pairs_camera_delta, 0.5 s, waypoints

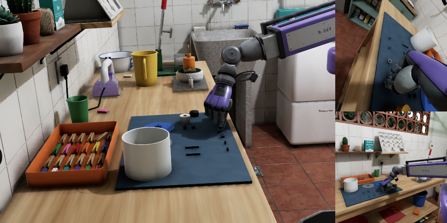R 173 50 1361, 0 92 40, -41 36 -84, 0, tips 16 38 122, 15 65 123, 6 33 80, -9 29 72, -17 31 63. Base. Camera 513, -6 -95 -32

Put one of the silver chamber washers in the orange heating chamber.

position x=-4 y=-79 z=+16 rotation rx=+0.0 ry=+0.6 rz=+0.3 grip=+1 thumb thumb_x=+1 thumb_y=+5 thumb_z=-2 index index_x=+1 index_y=-4 index_z=-1 middle middle_x=+0 middle_y=+0 middle_z=-2 ring ring_x=+0 ring_y=+0 ring_z=-2 little little_x=+0 little_y=+0 little_z=+0 | base forward=+0 left=+0 turn_left=+0.0
